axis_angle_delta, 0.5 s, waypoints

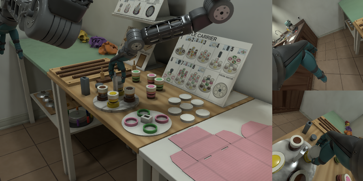R 425 -237 95, 0 0 -100, 97 -26 0, 50, tips 14 12 125, 23 77 125, 6 77 125, -10 43 56. L 632 148 282, 0 0 -100, -100 0 0, 96, tips 15 12 123, 21 -106 124, 4 -106 125, -13 -107 122. Base. Camera -246 750 551, 46 -79 -40, -87 -50 -1

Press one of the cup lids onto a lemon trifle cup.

right position: -0.1 0.0 -1.8; rotation: 0.62 -0.76 -0.21 0.1; gripper: 3.5; thumb: 0.3 2.8 -0.5; index: -0.1 -1.3 -0.2; middle: 0.0 -1.4 -0.4; ring: 0.0 0.0 0.0
base: 0.0 0.0 0.0
